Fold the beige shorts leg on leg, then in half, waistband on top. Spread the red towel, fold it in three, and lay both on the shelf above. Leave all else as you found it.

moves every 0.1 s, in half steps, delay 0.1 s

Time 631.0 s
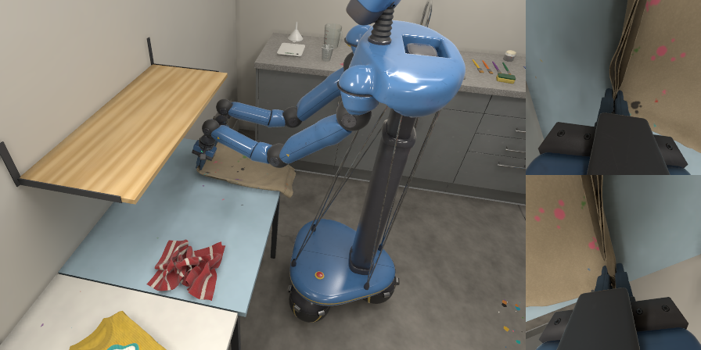C539 R443766636470595506407470522012e540720629 L432766590471595507593530478007e521719550

R476508505500500497500 L475510504500500497500
R479508505 L476508505500500497500
R482506505499500499500 L483506503
R487502502 L489502503499500499500
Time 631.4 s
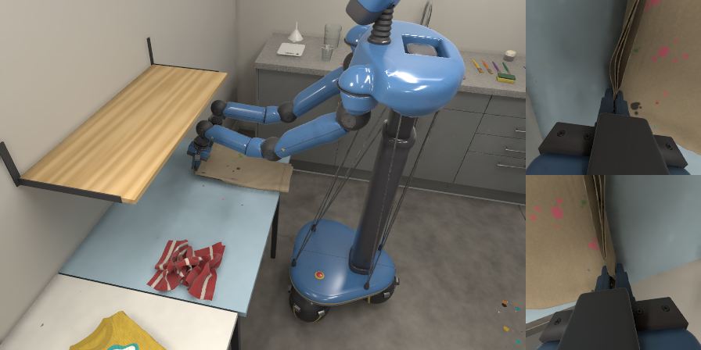C539 R437768637473596506407472522012e534714629 L427768591473596506594528478007e515712552

R494500500
hold
hold
L500500500
hold
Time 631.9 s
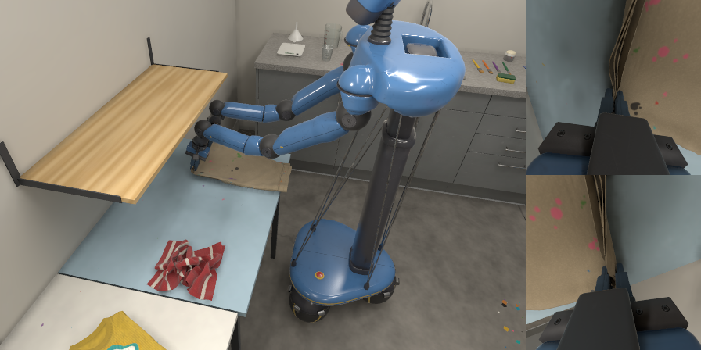C539 R436769637473596506407472522012e532712630 L426769591473596506594527478007e514710553

R499500501501500499510 L497500500500500500512
R493498502501500499506 L493498502
R486494503500500500528 L487494502501500501534
R479488505500500506500 L480488503502500504500
R478482506502500510532 L476484505503500508527
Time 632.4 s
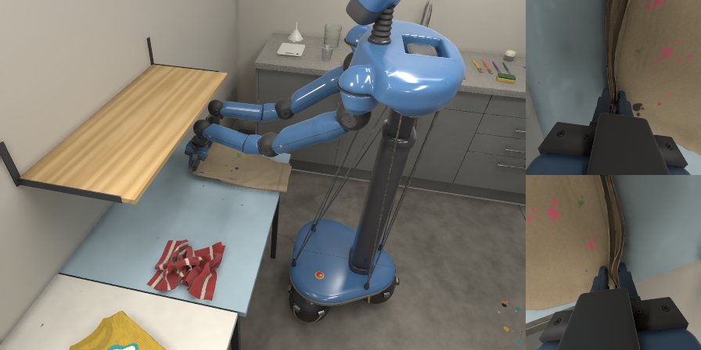C539 R435768637473596506406472522018e530709630 L424768592473596506594528478023e512708553

R479476505503500514500 L478478506503500514500
R482472505503500517532 L483474503503500517500
R490472502503500517500 L489470503503500517500
R496470502503500517505 L494470500503500517504
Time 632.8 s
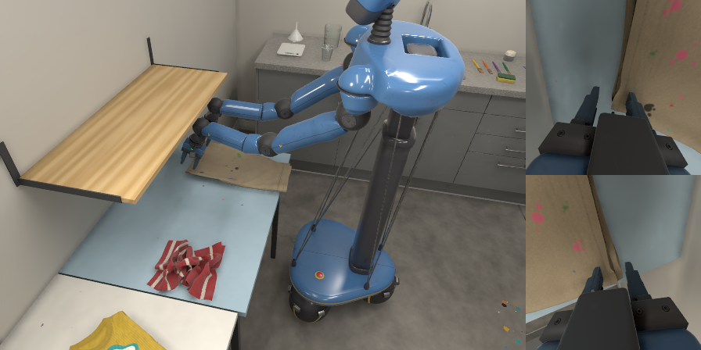C539 R430764639464593508410463521049e531710630 L419764593464593508591537479050e513709553

R499468501505500518500 L500470500505500518500
R501468501505500515500 L501468499503500517500
R503474500505500513500 L503472497503500514500
R503482500502500510500 L503480497502500510500
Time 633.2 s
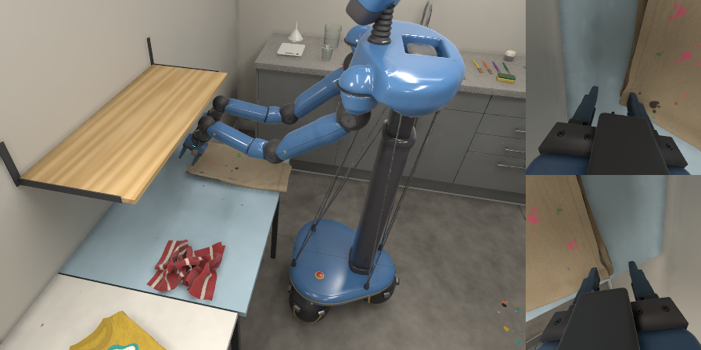C539 R429757639452587511415451520054e537716629 L419757593452587511585549480054e518715551

R501490501500500506500 L501490499502500504500
hold
R500500500
hold
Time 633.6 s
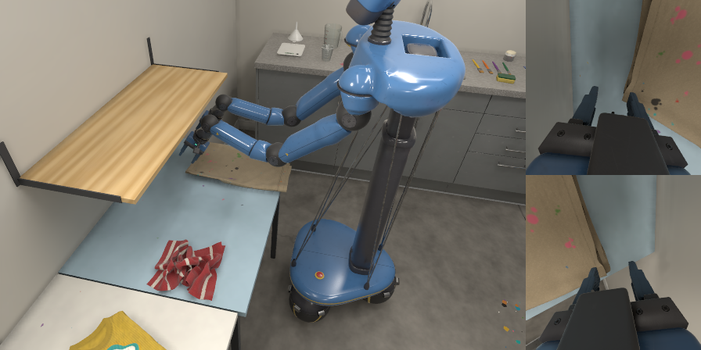C539 R430754639448585512417447519054e539719629 L419754592449585512583553481054e520718550

B499500500
B493501500
B482503500
B469505500
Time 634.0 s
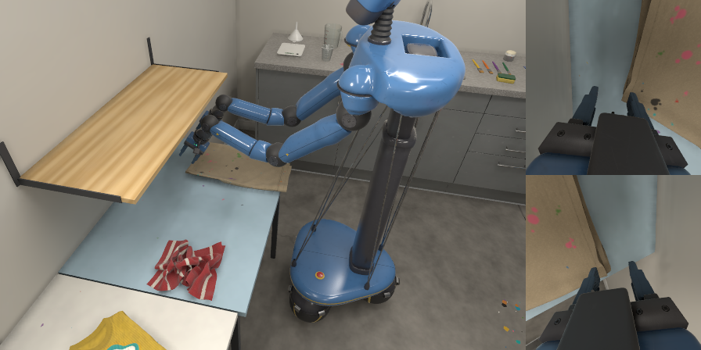C539 R430755639449585512417447519054e540719629 L420755592449585512583553481054e521718550

B457507500
B448508499
B442509499
B440509500
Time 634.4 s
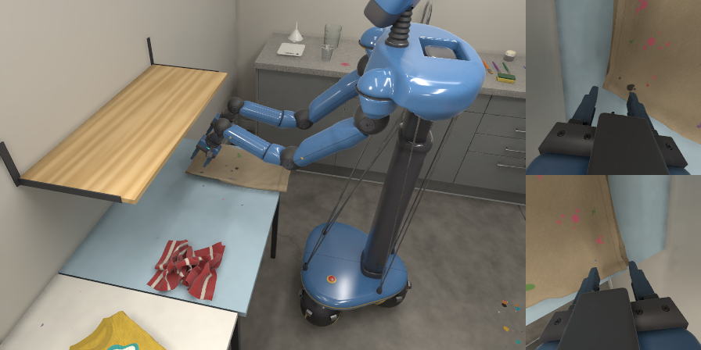C539 R447755632449585512417447519054e556719622 L436754585449585512583553481054e537718543

B441509500
B444509499
B450509499
B457507500
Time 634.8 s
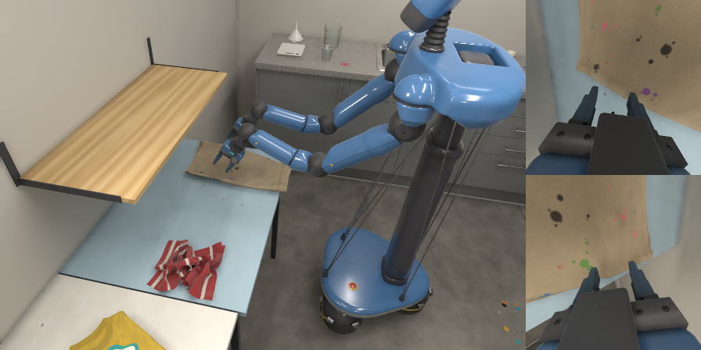C539 R473754622448585512418447520054e581719612 L462754576449585512583553481054e562718533

B468505500
B480503500
B493501500
hold
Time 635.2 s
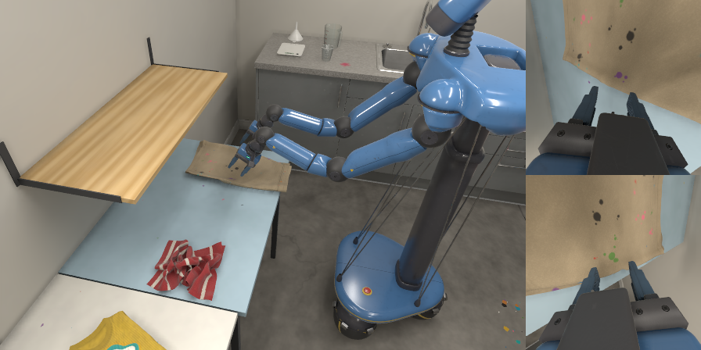C539 R487753616448585512418447519054e596719606 L477753570448585512582553481054e577718528

hold
hold
hold
hold
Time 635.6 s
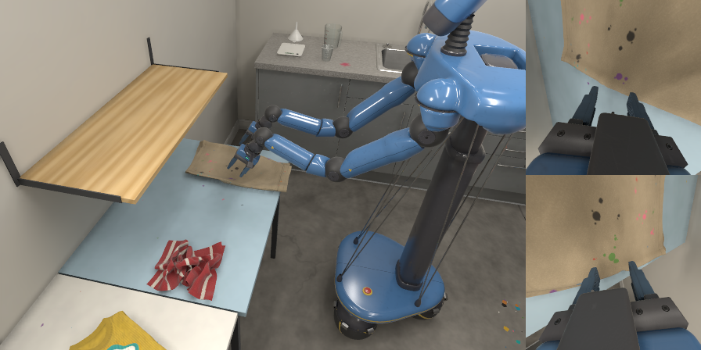C539 R486755617449585512417447520054e595719606 L475755570449585512583552481054e576718528

hold
hold
hold
hold
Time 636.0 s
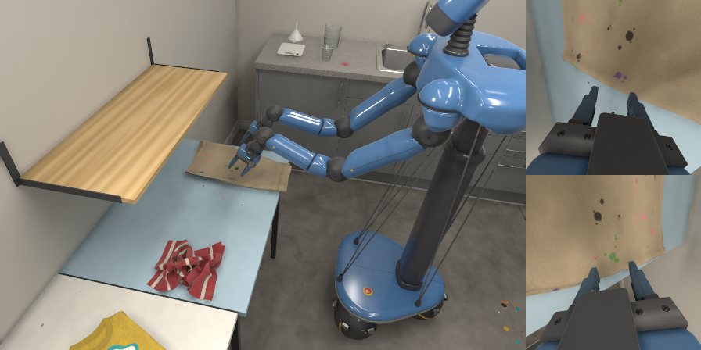C539 R487754617448585512418447520054e596719606 L476754570449585512583553481054e577718528

R521498492502498504500 L520498494502502504500
R543496486502498510503 L543496486503502511503
R564496478503496517503 L567496481505502515500
R580496474505496521500 L581494478506504520500
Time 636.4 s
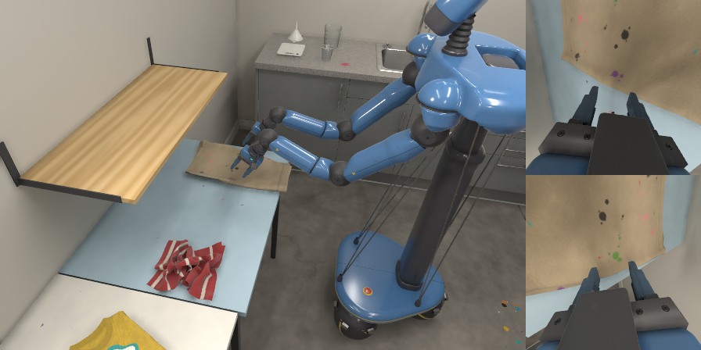C539 R491754615445583512419444518054e601724605 L480754568446583514581556481054e582723525

R585498471503496523500 L586496476506506522500
R583496471503494523500 L584498475506504522500
R578498472505494521500 L580498476505504521500
R576500472505494521500 L577498479505506521500
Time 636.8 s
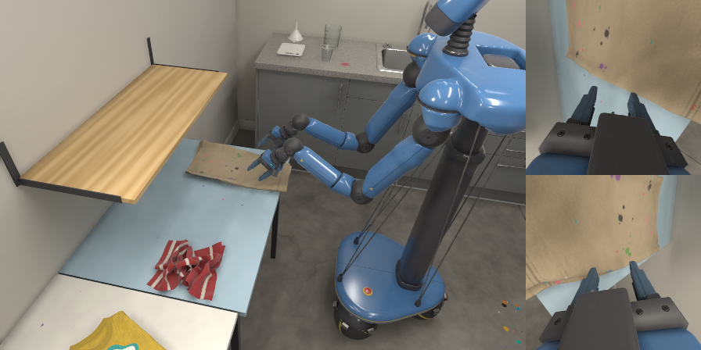C539 R509753609432572512429431514057e624738603 L498753563434572519570569481057e604738516

R573498475503494523500 L573498481506506522500
R570498475503494523503 L572498480506504522503
R567498475503496523500 L569498482506504522500
R564500476502496524504 L565500484508506524504
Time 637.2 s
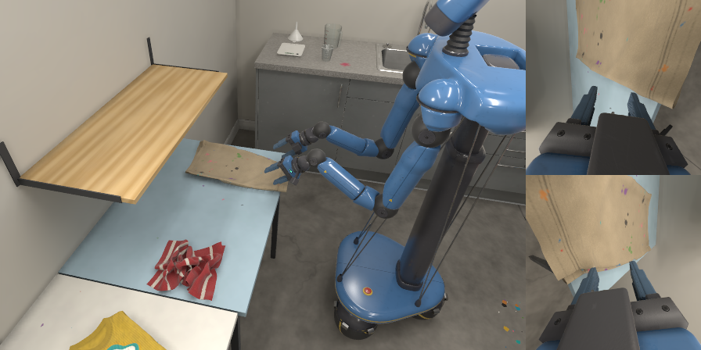C539 R525753603420559511441419508057e648744603 L515753559424559525557580482057e625744505

R560510477502494527500 L562510484509506525500
R557522477502492530500 L559522484511506527506
R555534480502494532500 L556534484512506528500
R552542480502494530503 L553542487511506529507
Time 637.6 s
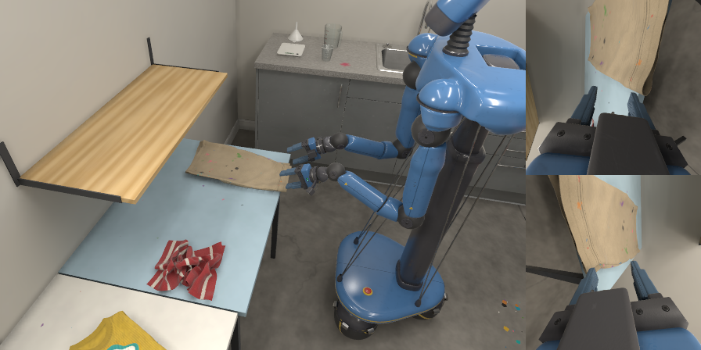C539 R539755598409542508459409504061e670744605 L529755555415542532539591486057e645744492

R538536483502494521500 L539536493509506522500
R521526489502496516500 L525526496506504514500
R515524492500496511500 L517522497505502510500
R515522492500498511500 L515522495505502510500
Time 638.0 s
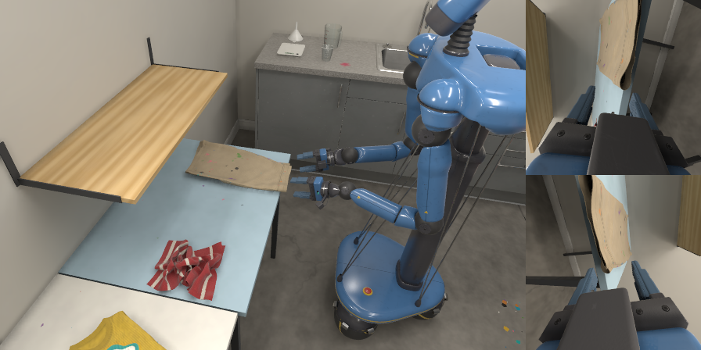C539 R548763595403525505475403501064e682742609 L538763553411525538523597491064e655742484

R517520494500498511500 L515520495505502510500
R517520494502498510500 L517520497505502510500
R515520495500498508500 L517520497503502508500
R513518495499498510500 L514520497503502508500
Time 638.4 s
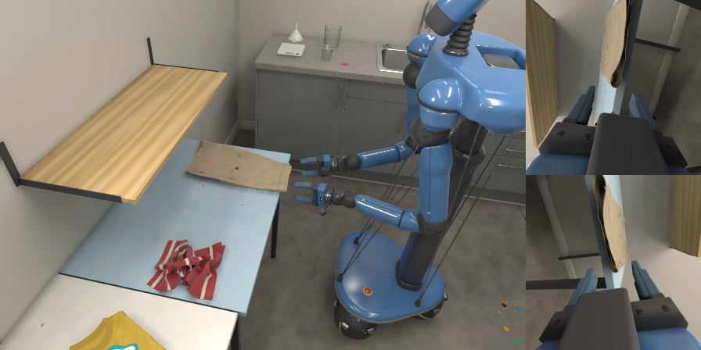C539 R552768593402517504483401500064e685741610 L542768552410517540516599494064e658741482

R513518495500498508500 L511518497503502508500
R510514495502498507500 L510512498503502506500
L506504500502502504500
hold
